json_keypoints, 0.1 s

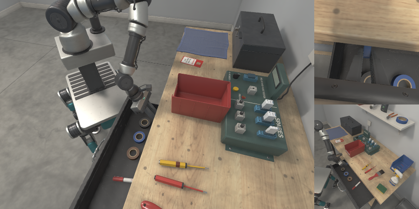R 481 218 60, 39 37 -84, 69 -72 0, 17. Camera 899 1 780, -54 29 -79, 49 87 -2
{"arm": {"points": [434.2, 172.6, 161.0, 468.5, 230.8, 60.1, 493.7, 204.4, 60.0]}}

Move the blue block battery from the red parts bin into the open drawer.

{"arm": {"points": [454.6, 120.1, 182.5, 494.2, 172.6, 81.6, 508.8, 157.3, 81.5]}}
